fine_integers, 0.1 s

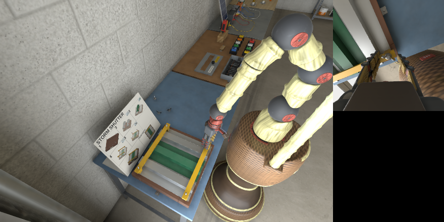R 301 158 904, 0 0 -100, -36 -93 0, 58. Base. Camera 226 769 1834, 34 -57 -75, -87 -49 -3
30073,15804,90401,30856,-5693,16,5781,0,0,0

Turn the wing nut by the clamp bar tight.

30187,15756,90454,31367,436,12,1785,-1,17,1
